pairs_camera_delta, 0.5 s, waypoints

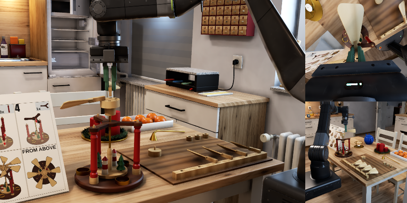R -128 -45 1108, 0 98 19, 100 -2 6, 9. Base. Camera 449, 3 -98 -18

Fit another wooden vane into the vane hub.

position x=+2 y=+18 z=+5 rotation rx=-1.1 ry=-0.4 rz=+1.7 grip=-3 | base forward=+0 left=+0 turn_left=+0.0
